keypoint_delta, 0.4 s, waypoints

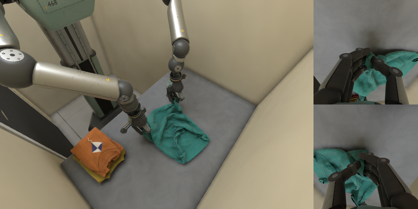R -83 705 336, 14 99 -3, -79 13 59, 1, tips 0 -19 143, 23 -7 143, 0 -1 146, -23 -7 144. L 94 703 522, 4 99 -15, 73 -13 -67, 2, tips 0 18 143, 23 4 144, 0 -1 147, -23 6 144. Base. Camera 785, -1 82 57, 100 2 0

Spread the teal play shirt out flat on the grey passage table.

R504464487507498497515499492t500507498i500500500m500493497r500499500 L512463498504497491511497485t500491496i500500500m500509496r500501499 B500500500
